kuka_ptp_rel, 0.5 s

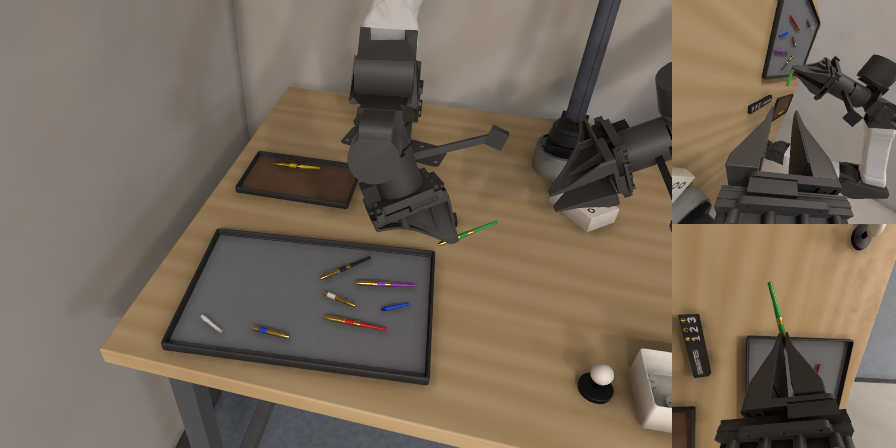R joints 16 13 103 53 68 73, 369 -103 891, 5 40 -91, 81 52 28, 6. L joints 51 -24 149 -7 75 -95, 294 15 939, 35 -82 -46, 22 -40 89, 26. Camera 958 11 1398, -69 -33 -64, -43 90 0

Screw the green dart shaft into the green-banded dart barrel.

R: PTP_REL {A1 -12.99, A2 8.88, A3 -11.41, A4 7.98, A5 14.02, A6 -16.99}
R: GRIP(0.9)
L: PTP_REL {A1 0.00, A2 0.00, A3 -0.01, A4 -8.28, A5 3.71, A6 50.37}
